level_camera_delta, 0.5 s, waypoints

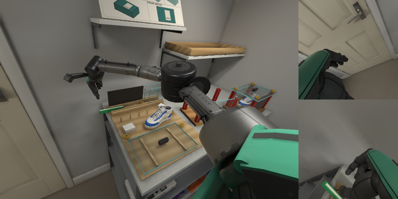R -255 350 577, 10 99 12, -62 -3 78, 14, tips 15 26 124, 15 67 125, 6 43 74, -10 40 66, -22 39 60. L -469 121 8, 0 100 0, 66 0 -75, 96, tips 15 12 123, 21 -106 124, 4 -106 125, -13 -107 122, -28 -104 102. Base. Head -42 26. Camera 492, 5 52 85, 100 -9 0

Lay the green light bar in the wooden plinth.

R516563520507527490501t500500500i500500500m500500500r500500500l500500500 L500500500 B500500500
